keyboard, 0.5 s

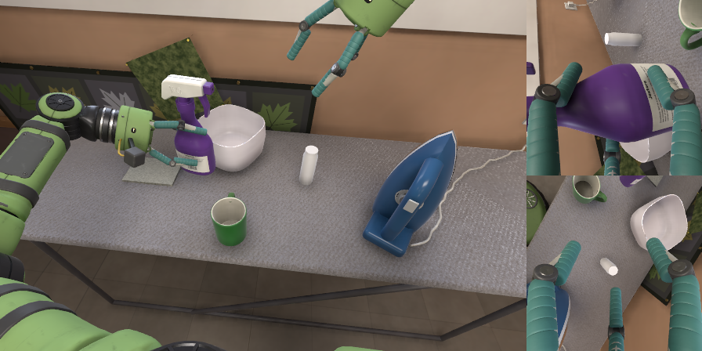R 83 183 391, -46 88 11, -77 -46 44, 75. L -132 351 421, 90 39 20, -17 74 -65, 75. Camera 573, 1 73 68, 100 -2 0

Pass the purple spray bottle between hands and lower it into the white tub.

R> a33 f8 w49 i1 e11 j16 L> d80 f5 w44 i3 e3 j3 x9
